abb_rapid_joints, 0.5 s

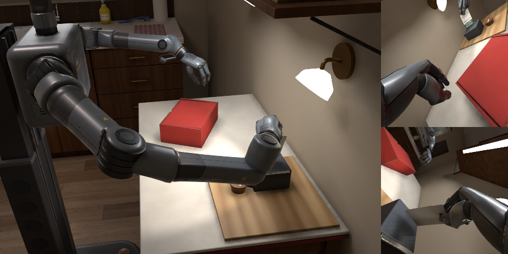R joints 45 62 -60 67 -7 47 43, 693 -224 201, 59 44 -67, 1 83 56, 0, tips 16 41 123, 24 52 125, 6 53 124, -14 42 56. L joints 2 77 -9 113 87 -36 -27, 572 347 168, 31 -6 -95, -70 66 -27, 12, tips 17 -32 123, 25 -61 125, 6 -61 125, -13 -40 67. Torso joints 707. Base. Camera 312 -1103 770, 12 86 -49, 99 -16 -3
T_ROB_R: MoveAbsJ [44.5,61.7,-59.8,66.9,-6.8,47.4,43.3], vmax, fine, tool0;
T_ROB_R: g_MoveTo 0.0;
T_ROB_R: Set_thumb [16.4,41.2,123.0];
T_ROB_R: Set_index [23.9,52.1,124.6];
T_ROB_R: Set_middle [5.6,53.5,124.0];
T_ROB_R: Set_ring [-13.5,42.5,56.3];
T_ROB_L: MoveAbsJ [1.6,76.6,-9.4,112.9,86.7,-35.7,-26.6], vmax, fine, tool0;
T_ROB_L: g_MoveTo 12.3;
T_ROB_L: Set_thumb [16.9,-32.3,123.4];
T_ROB_L: Set_index [24.8,-61.1,124.7];
T_ROB_L: Set_middle [5.6,-61.1,124.9];
T_ROB_L: Set_ring [-13.1,-40.2,66.8];
Set_torso [707.2];
Set_base [0.0,0.0,0.0];

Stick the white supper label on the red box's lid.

T_ROB_R: MoveAbsJ [36.7,61.5,-54.5,87.4,-8.2,25.9,42.8], vmax, fine, tool0;
T_ROB_R: Set_thumb [19.7,60.3,115.2];
T_ROB_R: Set_index [23.0,41.3,120.1];
T_ROB_R: Set_middle [5.6,45.5,119.2];
T_ROB_R: Set_ring [-13.4,42.5,56.2];
T_ROB_L: MoveAbsJ [1.8,76.5,-9.8,113.0,86.2,-35.6,-26.1], vmax, fine, tool0;
T_ROB_L: g_MoveTo 12.7;
T_ROB_L: Set_thumb [17.0,-32.1,123.4];
T_ROB_L: Set_index [25.0,-60.6,124.2];
T_ROB_L: Set_middle [5.6,-61.7,124.1];
T_ROB_L: Set_ring [-13.1,-40.2,67.1];
